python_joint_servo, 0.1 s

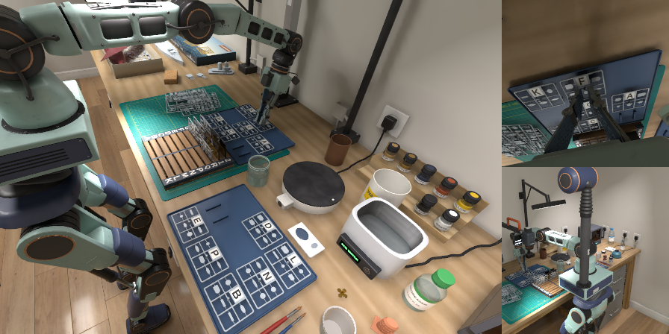R joints -5 84 -1 27 2 86 2, 648 52 821, -29 -1 -96, 3 -100 0, 14. Torso joints 398. Base. Camera 153 -628 1338, 41 61 -68, 85 -52 6
arm.servo_j([-0.080, 1.458, -0.018, 0.471, 0.034, 1.505, 0.041])
arm.gripper.move(0.014)
torso.move(0.398)
base.move(0.000, 0.000, 0.000)

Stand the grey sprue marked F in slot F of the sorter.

arm.servo_j([-0.081, 1.459, -0.018, 0.469, 0.031, 1.507, 0.034])
arm.gripper.move(0.000)
